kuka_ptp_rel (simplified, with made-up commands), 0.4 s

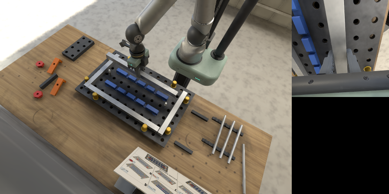R joints 22 10 -7 123 14 51 55, 392 -144 136, 2 17 -98, -100 3 -1, 25. Torso joints 520. Base. Camera 838 110 807, -45 -21 -87, -52 85 7

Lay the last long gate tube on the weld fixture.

PTP_REL {A1 1.26, A2 -4.64, A3 -1.34, A4 10.88, A5 -0.20, A6 -5.36, A7 -3.98}
GRIP(0.0)
